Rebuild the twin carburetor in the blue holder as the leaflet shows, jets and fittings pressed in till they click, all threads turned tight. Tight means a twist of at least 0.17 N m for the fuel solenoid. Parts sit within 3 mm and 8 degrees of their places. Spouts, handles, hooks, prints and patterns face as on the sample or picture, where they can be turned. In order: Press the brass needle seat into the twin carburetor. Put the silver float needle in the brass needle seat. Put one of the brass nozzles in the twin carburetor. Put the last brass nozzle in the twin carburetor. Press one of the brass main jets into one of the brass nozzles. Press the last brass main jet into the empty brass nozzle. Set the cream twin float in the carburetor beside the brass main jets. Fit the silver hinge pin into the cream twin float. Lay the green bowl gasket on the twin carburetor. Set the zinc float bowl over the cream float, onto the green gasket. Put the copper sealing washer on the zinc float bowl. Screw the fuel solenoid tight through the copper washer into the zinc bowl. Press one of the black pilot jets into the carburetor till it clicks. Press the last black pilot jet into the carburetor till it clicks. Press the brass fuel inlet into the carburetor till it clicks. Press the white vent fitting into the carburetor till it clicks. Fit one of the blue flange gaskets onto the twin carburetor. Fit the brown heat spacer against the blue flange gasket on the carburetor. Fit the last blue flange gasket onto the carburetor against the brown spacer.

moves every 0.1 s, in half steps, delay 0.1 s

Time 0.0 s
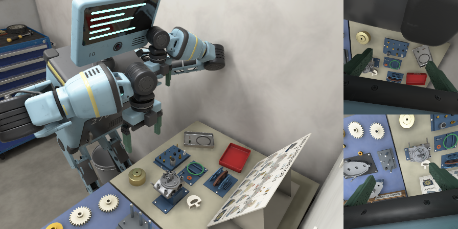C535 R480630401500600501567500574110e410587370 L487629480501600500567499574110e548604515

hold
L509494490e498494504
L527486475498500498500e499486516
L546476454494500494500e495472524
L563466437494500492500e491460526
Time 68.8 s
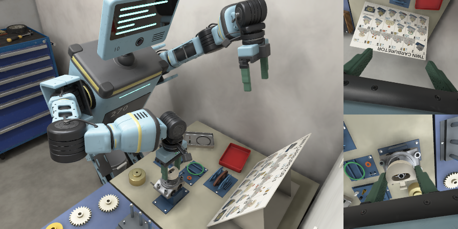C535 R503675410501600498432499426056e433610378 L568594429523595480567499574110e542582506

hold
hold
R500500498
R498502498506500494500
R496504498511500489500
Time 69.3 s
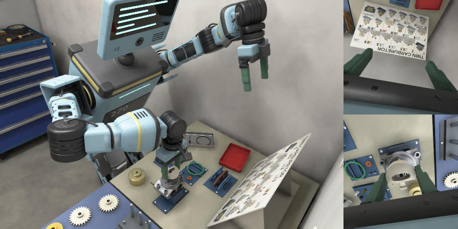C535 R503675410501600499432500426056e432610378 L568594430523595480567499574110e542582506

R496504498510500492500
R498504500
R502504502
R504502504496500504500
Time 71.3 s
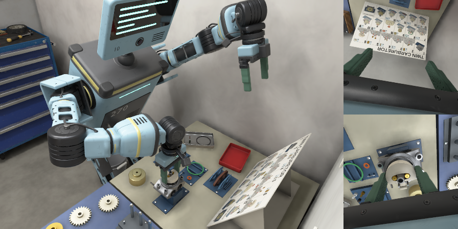C535 R503680410502600500432501426056e433613377 L568594430523595480567499574110e542582506

R500508500
hold
hold
R500476500
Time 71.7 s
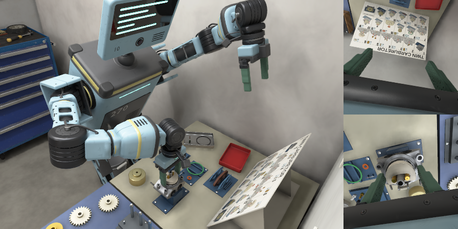C535 R502682410502600500433501426066e433614377 L568594430523595480567499574110e542582506

R500454500500498500500
R502446506500488500500
R505452514500474500460e507472510
R511470527500450500460
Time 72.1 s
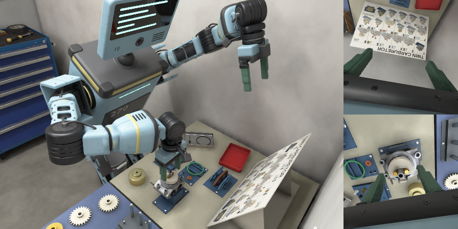C535 R503674410502600500435501424066e432611378 L568594430523595480567499574110e542582506

R516490537500430502460
R516502543500422502466
R516506543500420500500
R516526543500420500500
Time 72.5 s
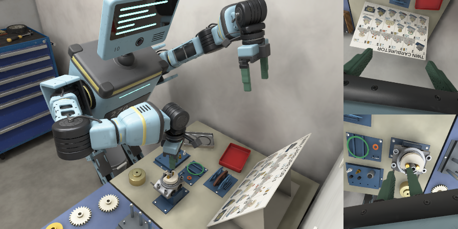C535 R506671417501600501476501403018e437610380 L568594430523595480567499574110e542582506

R516552543500420502500e537528512
R516578543500420502500e541538516
R516592541500420500500
R514596539500426500500
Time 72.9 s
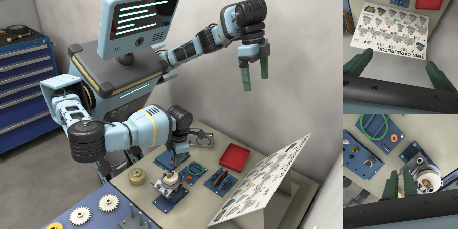C535 R509680427500600501535501406012e445616383 L568594430523595480567499574110e542582506

R514588533500436500500
R509570524500458500500
R503550510500480500500
R500526502
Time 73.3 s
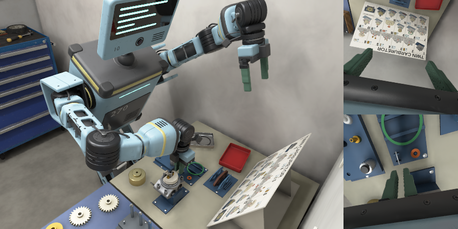C535 R512699434500600502573502431012e452627387 L568594430523595480567499574110e542582506

R500510500
hold
hold
R500506500
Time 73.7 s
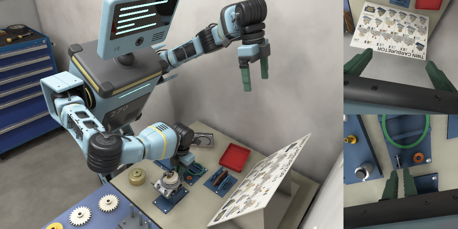C535 R512703434500600502574501433012e453629387 L568594430523595480567499574110e542582506

R500512498
R500514498
R500510500
R500506500
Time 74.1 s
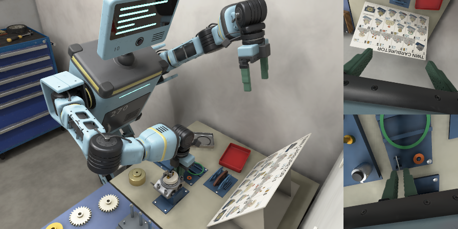C535 R512705434500600502574501433012e453630387 L568594429523595480567499574110e542582506

hold
hold
R500500500500500500488
hold
hold
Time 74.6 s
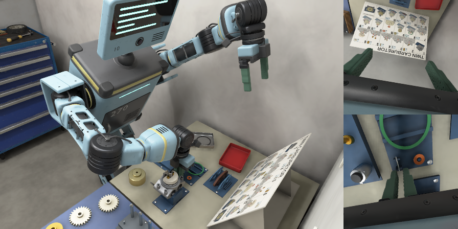C535 R512705434500600502574501433004e453630387 L568594430523595480567499574110e542582506

hold
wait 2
R498476498
R494450492
R485424483e477452485
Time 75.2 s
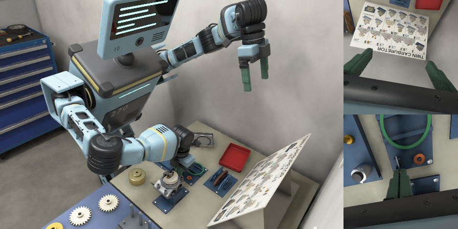C535 R512704434500600502574501433001e453629387 L568594430523595480567499574110e542582506

R476408469e465442480
R468404458e449446473
R459412446e436456469
R449430435e424468466
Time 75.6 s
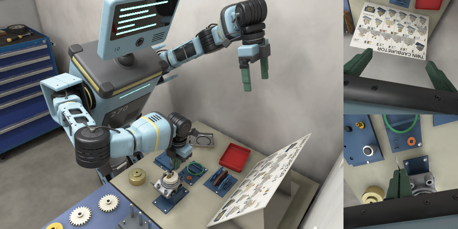C535 R506683426500600502574501433001e441616381 L568594430523595480567499574110e542582506

R440450425e414480466
R438476419e410490469
R440498421500502502500
R459518446
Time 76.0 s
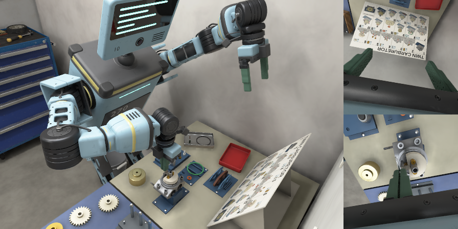C535 R495674412500600502574501433001e427614375 L568594430523595480567499574110e542582506

R479530473500500502500
R493524490
hold
hold
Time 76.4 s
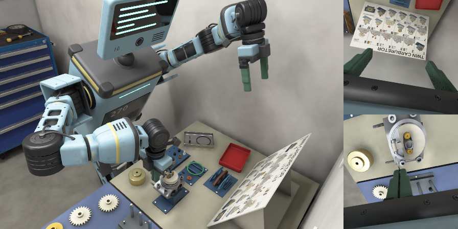C535 R489679404499600502574502433001e419617373 L568594430523595480567499574110e542582506

hold
hold
R504500502500502500500
R506500504
R506500506500502500500
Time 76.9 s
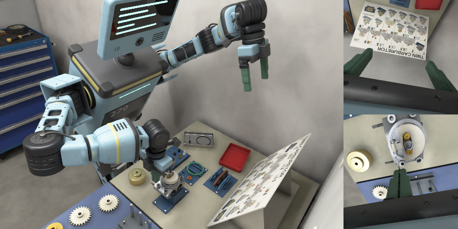C535 R489679404499600502574502432001e419617373 L568594430523595480567499574110e542582506

R506500506
R508500508
R508500508
R508500510
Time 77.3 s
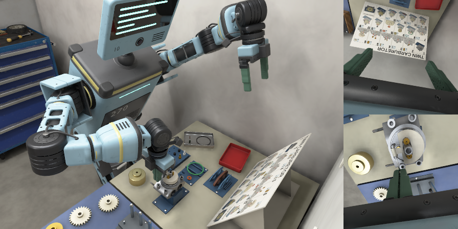C535 R491679406499600502573502432001e422617373 L568594430523595480567499574110e542582506

R508500510
R506500508
R506500508
R508500510
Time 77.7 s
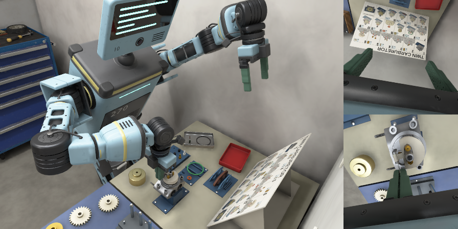C535 R492679407499600502573502432001e423617374 L568594430523595480567499574110e542582506

R508500510
R508500508
R504498506500500500510
R502498502500500500506
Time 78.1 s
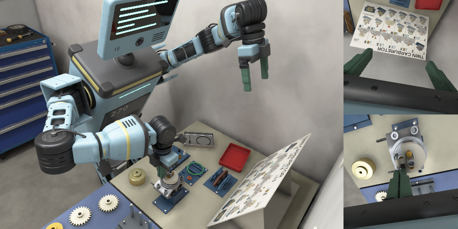C535 R494679410499600502573502432002e426617374 L568594430523595480567499574110e542582506

R502500498
hold
hold
hold
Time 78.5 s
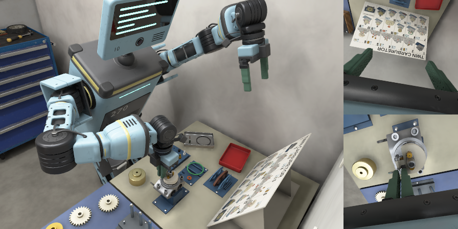C535 R494679410499600502573502432004e426617374 L568594429523595480567499574110e542582506

hold
hold
R500482500
R502462504
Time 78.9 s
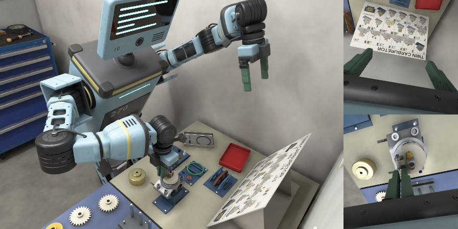C535 R494679410499600502573502432004e426617374 L568594430523595480567499574110e542582506

R517458517
R534472532500500500540
R551498549500500500540
R561524559500498500540
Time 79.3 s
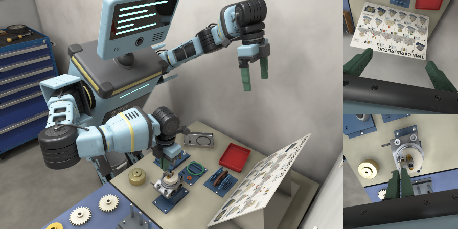C535 R498671413499600502573502432010e430613376 L568594430523595480567499574110e542582506

R563544561500498500540e578512536
R561554559500500500540
R559558559500500498535
R559560559
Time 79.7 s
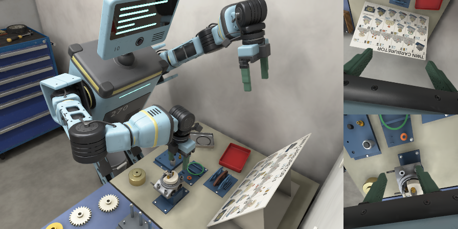C535 R512681427498600502573502432075e451618386 L568594430523595480567499574110e542582506

R559558559
R559558557
R553554551
R544550544500498498500
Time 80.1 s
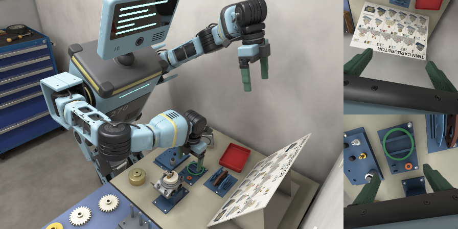C535 R523692439499600502574502432088e461624394 L568594430523595480567499574110e542582506

R527544527
R511538511
R502522502
hold
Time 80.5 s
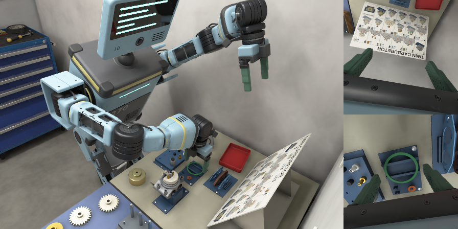C535 R530702445499600502574502433088e468631402 L568594430523595480567499574110e542582506

hold
R500508500
R500516500
R500518500
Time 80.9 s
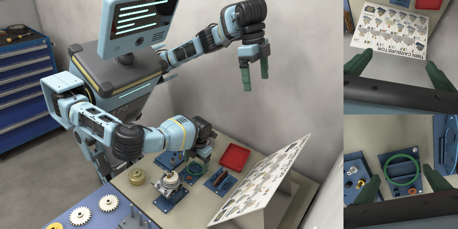C535 R530703445500600502574502433088e468631402 L568594430523595480567499574110e542582506

R500512500
R500506500
hold
R500500500500500500482
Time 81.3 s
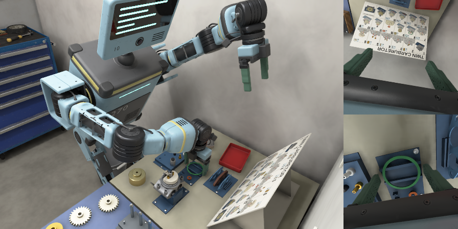C535 R530706445500600502574502433088e468633402 L568594430523595480567499574110e542582506

hold
hold
hold
hold
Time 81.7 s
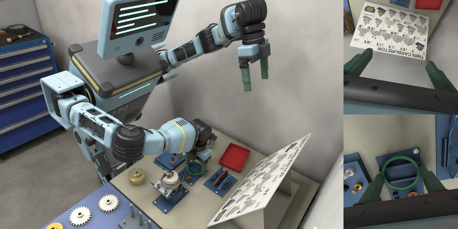C535 R530706445500600502574502433073e468633402 L568594430523595480567499574110e542582506

R500500500500500500496
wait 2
R496480496
R491458488
R476440469
R464430452e458452454
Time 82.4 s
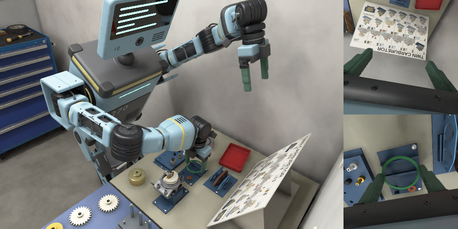C535 R528700443500600502574501433073e467630400 L568594430523595480567499574110e542582506

R455426442e445448449
R451426438
R451426438
R451428438
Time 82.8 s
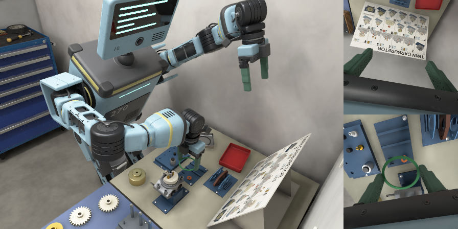C535 R517682429500600502574501433073e452618387 L568594430523595480567499574110e542581506

R451430436
R449440435
R449462435
R453490440
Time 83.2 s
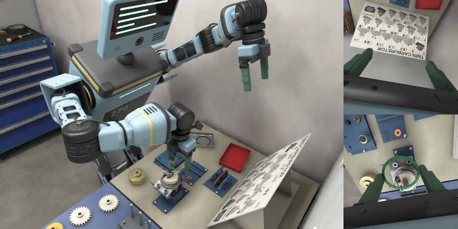C535 R506670415500600502574501433073e438613379 L568594430523595480567499574110e542581506

R468522462
R485544483e486516491
R498550496
R500542500
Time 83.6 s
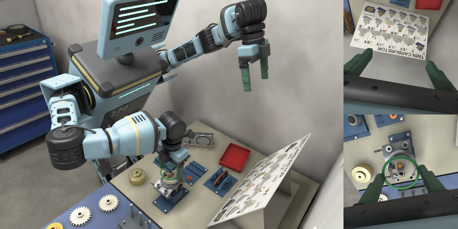C535 R502677410500600502574501433073e432616377 L568594430523595480567499574110e542582506

R500526500
R500508500
hold
hold
hold
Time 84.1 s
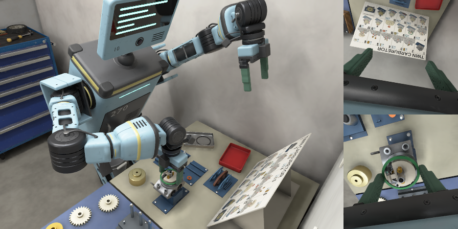C535 R502680410500600502574501433073e433618377 L568594430523595480567499574110e542582506

R500504500
R502508502
R502512502
R500512500
R500510500500502498500
